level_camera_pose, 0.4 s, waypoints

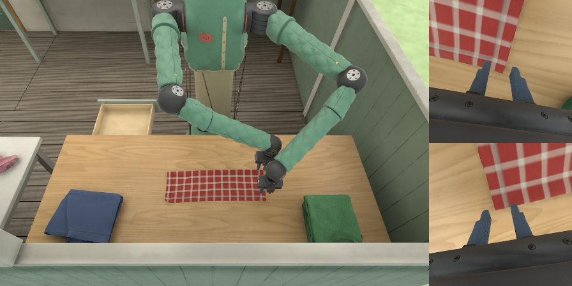R 259 1238 715, -6 100 0, -100 -6 1, 35. L 259 1238 580, -6 100 0, 100 6 -1, 34. Base. Camera 2116, 0 82 57, 100 -1 0
R565809429494600500400494501035 L565810395494600500600506499034 B500500500

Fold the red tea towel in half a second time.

R565820428 L565821394493600500600507499034
